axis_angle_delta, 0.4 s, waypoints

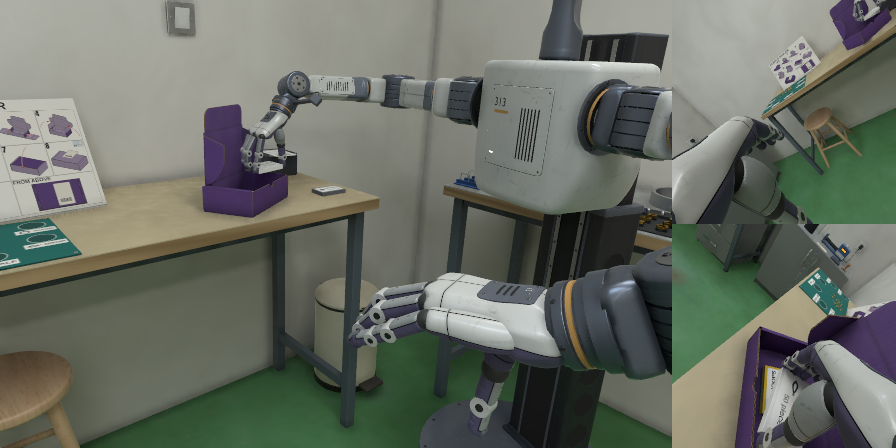R 476 -500 926, 0 0 -100, 90 43 0, 82, tips 14 -3 125, 21 95 127, 4 93 126, -13 94 122, -28 94 108. L 602 437 930, 23 -39 -89, -46 76 -45, 96, tips 15 12 123, 21 -104 125, 4 -107 126, -13 -107 122, -27 -101 104. Camera 829 751 1186, -38 -87 -31, -92 39 3

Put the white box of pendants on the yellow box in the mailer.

right position: 3.4 0.9 -1.6; rotation: -0.02 0.00 1.00 16.5; gripper: 6.7; thumb: -0.1 1.4 0.1; index: 0.0 -0.1 0.0; middle: 0.1 -0.8 -0.1; ring: 0.1 -0.5 0.1; little: 0.0 0.1 0.0
left position: 0.0 0.0 0.0; rotation: -0.20 -0.07 0.98 0.2; thumb: 0.0 0.0 0.0; index: 0.0 -0.2 0.0; middle: 0.0 0.0 0.0; ring: 0.0 0.0 0.0; little: -0.1 -0.2 -0.1
